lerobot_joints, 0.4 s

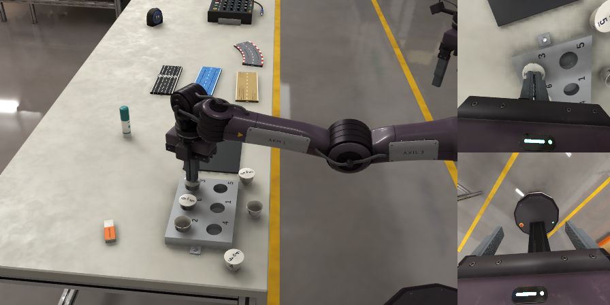R joints 143 17 -93 114 -78 52 -168, 307 8 256, 0 0 -100, 0 -100 0, 110. L joints 66 37 22 30 -32 -103 -76, 578 616 59, 0 -1 -100, -91 -41 1, 2. Torso joints 648. Camera -151 1139 797, 60 -53 -60, -64 -77 3
{"right_j1.pos": 143.3, "right_j2.pos": 16.5, "right_j3.pos": -92.5, "right_j4.pos": 114.0, "right_j5.pos": -78.1, "right_j6.pos": 51.5, "right_j7.pos": -167.9, "right_grip.pos": 100, "left_j1.pos": 66.2, "left_j2.pos": 36.8, "left_j3.pos": 22.1, "left_j4.pos": 29.8, "left_j5.pos": -32.1, "left_j6.pos": -102.8, "left_j7.pos": -75.7, "left_grip.pos": 2, "t1.pos": 648.5}

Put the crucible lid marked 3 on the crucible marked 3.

{"right_j1.pos": 143.3, "right_j2.pos": 16.5, "right_j3.pos": -92.5, "right_j4.pos": 114.0, "right_j5.pos": -78.1, "right_j6.pos": 51.5, "right_j7.pos": -167.9, "right_grip.pos": 100, "left_j1.pos": 65.9, "left_j2.pos": 36.7, "left_j3.pos": 22.2, "left_j4.pos": 30.1, "left_j5.pos": -32.4, "left_j6.pos": -102.5, "left_j7.pos": -75.7, "left_grip.pos": 15, "t1.pos": 648.5}
